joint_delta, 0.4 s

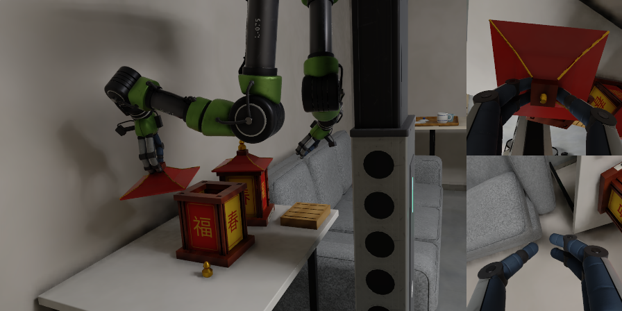R joints 80 -28 111 23 -40 -152, 248 -485 978, 65 -2 -76, 20 97 15, 16, tips 0 -17 145, 12 16 147, -12 16 147. L joints 6 -1 112 45 -102 119, 446 170 1079, -10 -9 -99, 32 -95 6, 28, tips 0 22 144, 12 -23 146, -12 -23 146. Torso joints 841. Base. Camera -239 1009 1299, 46 -86 -19, -89 -46 -8

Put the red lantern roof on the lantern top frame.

R499500500499500501499t500500500i500500500m500500500 L318389639448519491485t500475490i500521493m500522492 B500500500
